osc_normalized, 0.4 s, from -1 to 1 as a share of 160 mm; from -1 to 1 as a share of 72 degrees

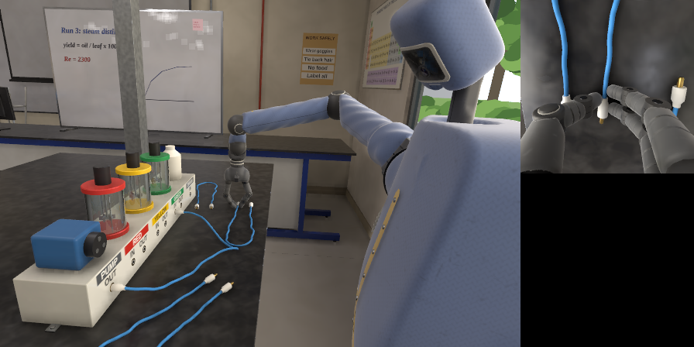R 725 -573 922, 0 0 -100, 94 34 0, 8, tips 0 -20 176, 15 9 178, -15 12 178. Base. Camera 193 603 1446, 32 -90 -28, -94 -35 4

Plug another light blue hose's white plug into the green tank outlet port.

[0.000, 0.000, 0.000, 0.000, 0.000, 0.000, 1.00, 0.000, 0.132, -0.077, 0.000, -0.101, -0.058, 0.000, -0.101, -0.056, 0.000, 0.000, 0.000]
